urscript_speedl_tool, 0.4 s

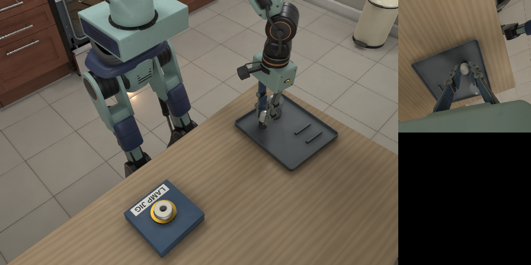R 178 674 662, 1 100 0, -55 0 83, 24. Base. Camera 729, 0 75 66, 100 1 0

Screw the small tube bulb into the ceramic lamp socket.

speedl(in_tool([-0.001, 0.000, -0.052, 0.00, 0.00, 0.00]), a=5)
rq_move(222)
set_base([0.000, 0.000, 0.000])
